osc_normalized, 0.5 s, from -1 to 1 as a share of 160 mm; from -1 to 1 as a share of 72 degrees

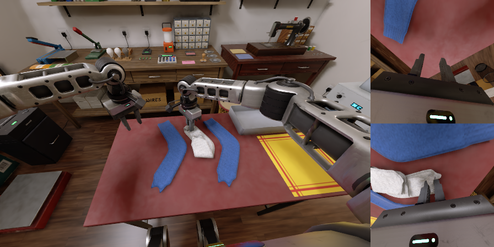R 504 -85 16, -13 -6 -99, 90 41 -14, 12. L 477 149 102, 0 0 -100, -63 78 0, 39. Base. Camera 119 -10 458, 68 -9 -73, -13 -99 0

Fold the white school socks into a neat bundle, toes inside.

[-0.081, -0.033, 0.184, 0.019, -0.048, 0.005, 0.90, 0.000, 0.000, 0.000, 0.000, 0.000, 0.000, 0.30, 0.000, 0.000, 0.000]
